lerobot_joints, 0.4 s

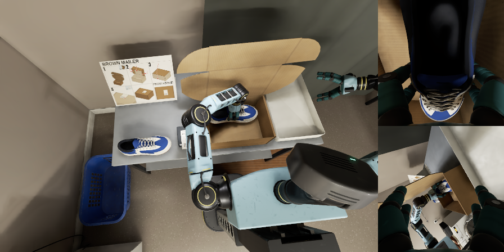R joints 87 81 -86 70 -33 80 -63, 511 -413 292, 32 78 -53, -50 -33 -80, 112, tips 19 -66 131, 19 66 131, -19 66 131, -19 -66 131. L joints 98 5 -119 72 -72 67 60, 510 3 102, 0 0 -100, 100 0 0, 74, tips 19 49 131, 19 -41 131, -19 -43 131, -19 51 132. Torso joints 722. Base. Camera 73 272 1060, 37 -1 -93, -10 -99 -3
{"right_j1.pos": 86.6, "right_j2.pos": 80.7, "right_j3.pos": -85.8, "right_j4.pos": 70.5, "right_j5.pos": -33.4, "right_j6.pos": 79.9, "right_j7.pos": -63.3, "right_grip.pos": 100, "right_thumb_x.pos": 18.6, "right_thumb_y.pos": -66.0, "right_thumb_z.pos": 131.1, "right_index_x.pos": 18.6, "right_index_y.pos": 65.8, "right_index_z.pos": 130.7, "right_middle_x.pos": -18.6, "right_middle_y.pos": 65.8, "right_middle_z.pos": 131.2, "right_ring_x.pos": -18.6, "right_ring_y.pos": -65.8, "right_ring_z.pos": 131.2, "left_j1.pos": 98.2, "left_j2.pos": 5.4, "left_j3.pos": -118.9, "left_j4.pos": 71.6, "left_j5.pos": -72.1, "left_j6.pos": 66.6, "left_j7.pos": 60.2, "left_grip.pos": 66, "left_thumb_x.pos": 18.6, "left_thumb_y.pos": 48.7, "left_thumb_z.pos": 131.1, "left_index_x.pos": 18.6, "left_index_y.pos": -41.5, "left_index_z.pos": 130.9, "left_middle_x.pos": -18.6, "left_middle_y.pos": -43.5, "left_middle_z.pos": 131.2, "left_ring_x.pos": -18.6, "left_ring_y.pos": 51.4, "left_ring_z.pos": 131.5, "t1.pos": 722.4, "forward.pos": 0.0, "left.pos": 0.0, "turn_left.pos": 0.0}

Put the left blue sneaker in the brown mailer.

{"right_j1.pos": 86.5, "right_j2.pos": 80.8, "right_j3.pos": -85.8, "right_j4.pos": 70.5, "right_j5.pos": -33.3, "right_j6.pos": 79.9, "right_j7.pos": -63.3, "right_grip.pos": 100, "right_thumb_x.pos": 18.6, "right_thumb_y.pos": -65.8, "right_thumb_z.pos": 131.2, "right_index_x.pos": 18.6, "right_index_y.pos": 66.7, "right_index_z.pos": 130.6, "right_middle_x.pos": -18.6, "right_middle_y.pos": 65.7, "right_middle_z.pos": 131.2, "right_ring_x.pos": -18.6, "right_ring_y.pos": -65.7, "right_ring_z.pos": 131.2, "left_j1.pos": 94.7, "left_j2.pos": 4.4, "left_j3.pos": -120.4, "left_j4.pos": 69.7, "left_j5.pos": -74.0, "left_j6.pos": 63.6, "left_j7.pos": 60.1, "left_grip.pos": 53, "left_thumb_x.pos": 18.6, "left_thumb_y.pos": 25.9, "left_thumb_z.pos": 130.2, "left_index_x.pos": 18.6, "left_index_y.pos": -5.0, "left_index_z.pos": 122.9, "left_middle_x.pos": -18.6, "left_middle_y.pos": -8.1, "left_middle_z.pos": 124.2, "left_ring_x.pos": -18.6, "left_ring_y.pos": 14.4, "left_ring_z.pos": 128.4, "t1.pos": 722.6, "forward.pos": 0.0, "left.pos": -0.1, "turn_left.pos": 0.0}
